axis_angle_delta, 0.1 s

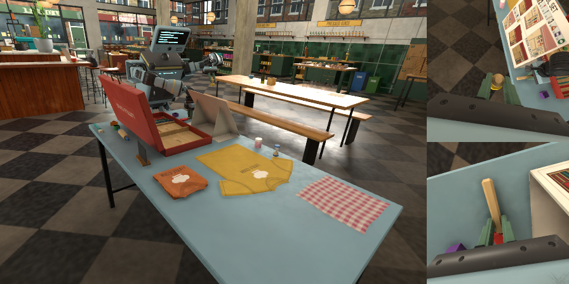R 557 -16 17, 1 0 -100, 100 1 1, 17. L 514 238 290, 64 -22 -74, -33 -94 0, 25. Base. Camera 2016 -976 588, -70 58 -41, 63 78 4

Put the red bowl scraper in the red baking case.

right position: -0.1 -0.2 3.3; rotation: 0.63 -0.72 -0.28 0.2; gripper: 0.0
left position: 0.0 0.0 0.0; gripper: 1.1
base: 0.0 0.0 0.0
